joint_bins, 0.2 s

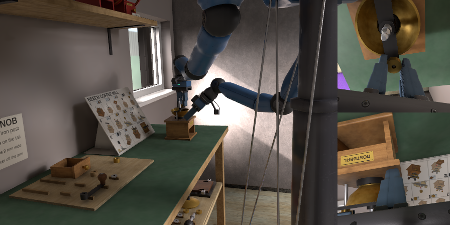R joints -30 23 86 20 -66 -26, 597 157 919, 42 59 -69, -81 58 0, 0. L joints -7 57 44 0 -102 -48, 718 136 968, 0 1 -100, 82 57 0, 23. Torso joints 665. Base. Camera -799 655 1219, 94 -27 -18, -29 -96 -6

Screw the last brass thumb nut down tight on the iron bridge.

128 128 128 128 128 128 3 128 128 128 128 128 127 93 128 128 128 128
